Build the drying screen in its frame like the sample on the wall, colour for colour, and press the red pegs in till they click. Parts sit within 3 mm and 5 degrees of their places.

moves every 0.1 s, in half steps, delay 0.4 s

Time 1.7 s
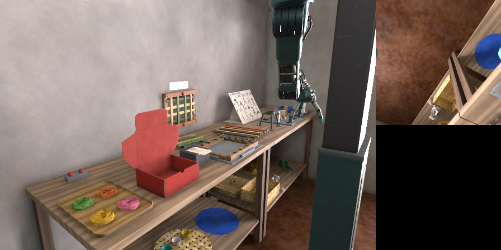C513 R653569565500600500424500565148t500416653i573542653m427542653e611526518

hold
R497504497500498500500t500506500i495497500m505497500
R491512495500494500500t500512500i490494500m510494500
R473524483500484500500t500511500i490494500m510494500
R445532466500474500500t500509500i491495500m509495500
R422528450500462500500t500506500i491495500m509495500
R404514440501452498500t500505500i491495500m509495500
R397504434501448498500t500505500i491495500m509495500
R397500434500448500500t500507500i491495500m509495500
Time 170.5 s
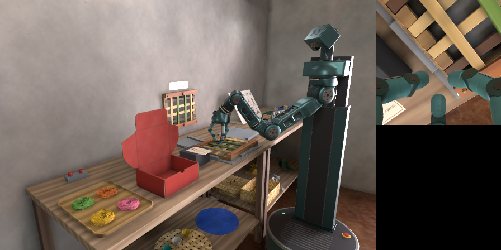C513 R541595560493600503594507468024t500479651i518510651m483510651e608585562

R510498371500476503500
R510500371500476503500
R510500371499478502500
R510500371499478502500
R508500370497476503500
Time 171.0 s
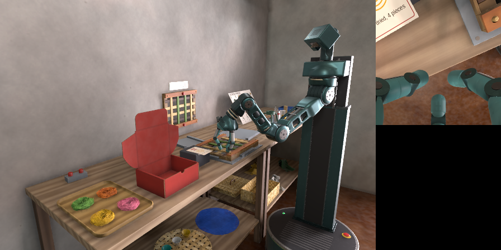C513 R544595525491600502599509489027t500478653i519511652m481511653e612582544

R510500371497476503500
R508500380497478503500
R506498394497480503500
R503498423497486503500
R503498456499492502500
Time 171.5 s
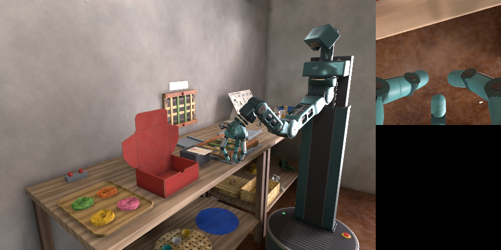C513 R547595487489599499599511513027t500478653i519511652m481511653e617568525

R501500483
R498500496
hold
hold
hold
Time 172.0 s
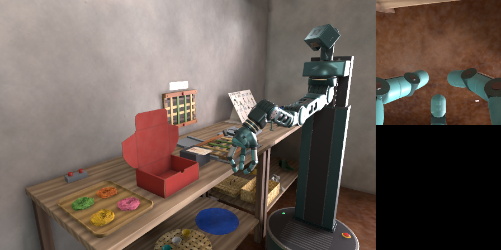C513 R549595466488599498596512526027t500478653i519511652m481511653e618554517

B501500500
B505500500
B510500500
B515500499
B519500498
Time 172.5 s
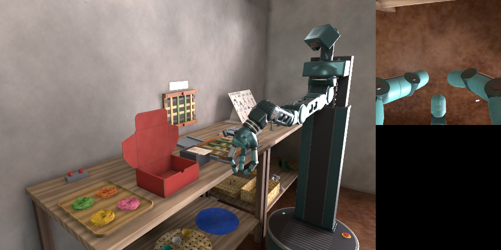C513 R548595465488599497596512526027t500478653i519511652m481511653e618553517

B524500498
B529500498
B533500498
B537500497
B542500497
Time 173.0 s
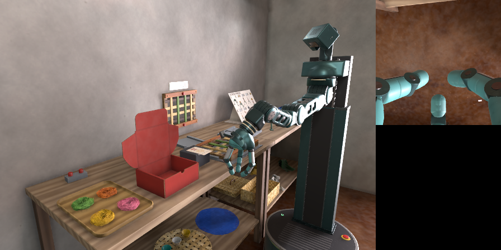C513 R543595459488599497596512526027t500478653i519511652m481511653e613553510

B546500497
B550500498
B553500497
B556500497
B559500497
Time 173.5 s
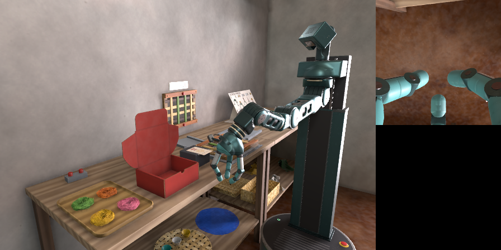C513 R530595446488599497596512525027t500478653i519511652m481511653e602553499

B563500497
B565500497
B568500497
B570500496
B572499496
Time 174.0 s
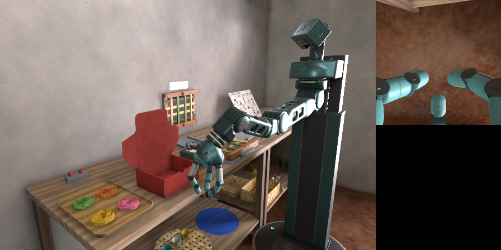C513 R509595425488599497596512524027t500478653i519511652m481511653e582553477

B573499496
B574500498
B575500499
B575500497
B576499496
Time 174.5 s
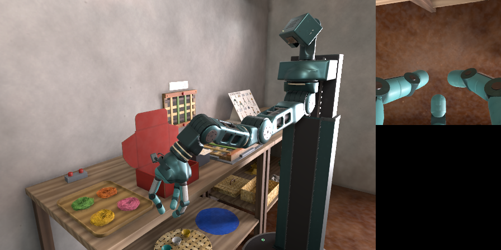C513 R482595399488599498597512523027t500478653i519511652m481511653e557553451

B576499496
B575500497
B575500498
B574500497
B573500496
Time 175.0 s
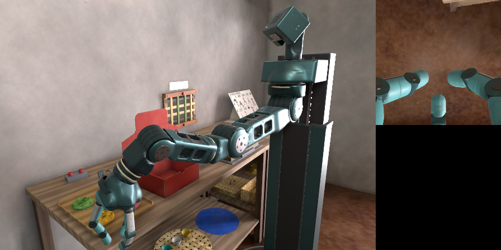C513 R451595368488599498597512521027t500478653i519511652m481511653e523553416

B571500496
B569500496
B566500497
B564500497
B562499497
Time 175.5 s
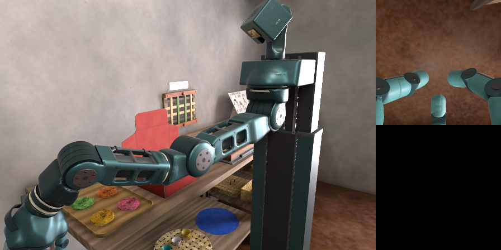C513 R422595340488599498597512520027t500478653i519511652m481511653e495553388

B559499497
B556500498
B552500500
B548500498
B544500498
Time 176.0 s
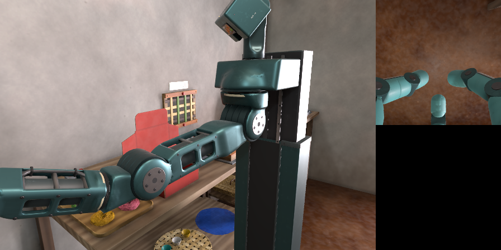C513 R399595320488599498597512519027t500478653i519511652m481511653e475553369

B540500498
B536500498
B532500498
B528500498
B523500499
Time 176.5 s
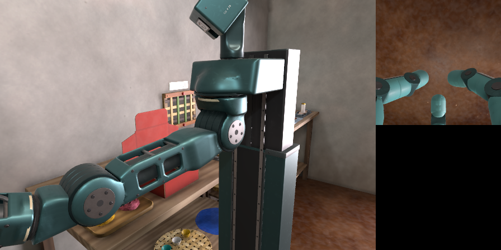C513 R379595300488599498598512519027t500478653i519511652m481511653e453553347

B518500499
B513500500
B508500500
hold
B501500496
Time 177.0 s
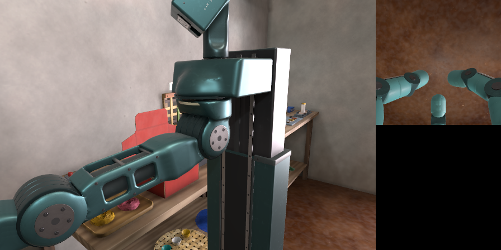C513 R369595292488599498598512518027t500478653i519511652m481511653e444553338

B500500490
B500500481
B500500472
R499500502 B500500464
R497500503 B500500457
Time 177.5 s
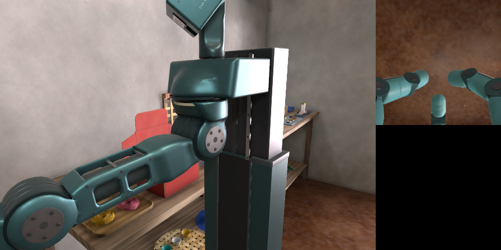C513 R366595292488599498598512517027t500478653i519511652m481511653e440553336

B500500450
B500500444
B500500438
R500500503 B500500433
B500500428
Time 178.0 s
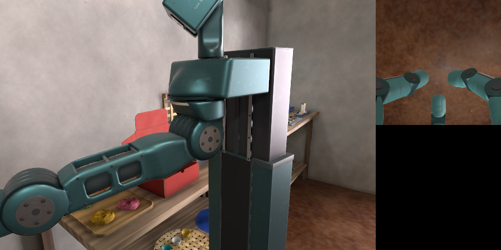C513 R351595315488599500599512503027t500478653i519511652m481511653e431553348

B500500423
B500500420
B500500418
B500500417
R500498500 B500500416
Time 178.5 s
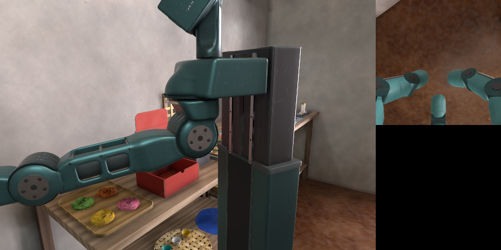C513 R334595361488599503597512477027t500478653i519511652m481511653e420553373

B500500417
B500500418
R500500500 B500500419
B500500421
B500500425
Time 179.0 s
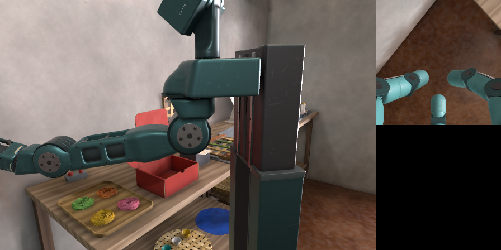C513 R329595414490599506587512452027t500478653i519511652m481511653e415553399

B500500429
B500500435
B500500440
R500500497 B500500447
B500500453
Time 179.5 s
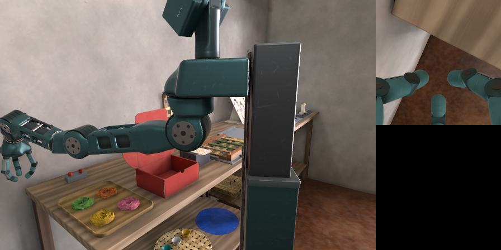C513 R342595473492599509567512427027t500478653i519511652m481511653e420553435

B500500460
R498500499 B500500468
B500500476
R500498497 B500500484
R498498496 B500500492
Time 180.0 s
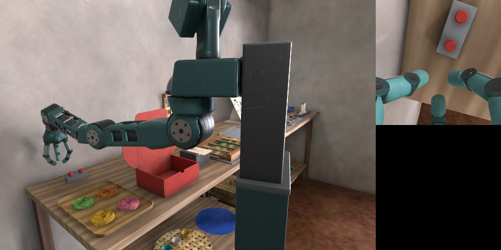C513 R359595506494599511552512415027t500478653i519511652m481511653e428553453

hold
R498500499
hold
hold
R499500494500498500500
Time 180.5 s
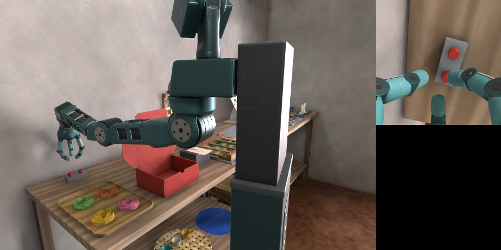C513 R364595514495599511547512413027t500478653i519511652m481511653e430553458

R497504487500496500500
R496520476500490500500
R496534471500488500500
R496536476500492500500
R497524487500496500500
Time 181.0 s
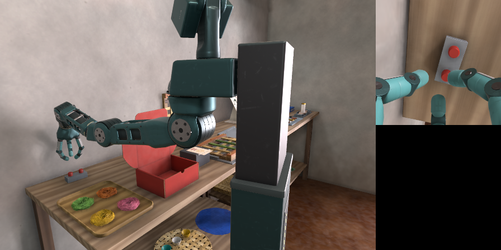C513 R363595513494599511548512413027t500478653i519511652m481511653e430555457

R498512496
hold
R500500500
hold
R500502500
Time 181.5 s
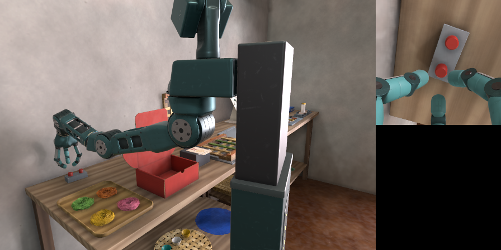C513 R363602508494599511554512417027t500478653i519511652m481511653e431563455

R500510500
R500520500
R500528500499498502500
R500534500
R502532501500500500500
R500526500
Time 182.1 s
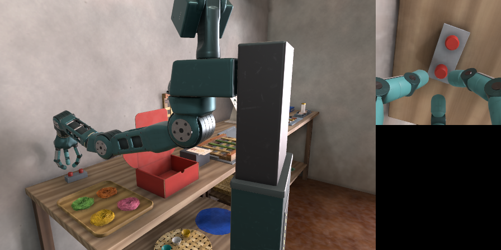C513 R363604508494599510554512417027t500478653i519511652m481511653e431564454

R501518498
R501514498
R500508500
hold
hold
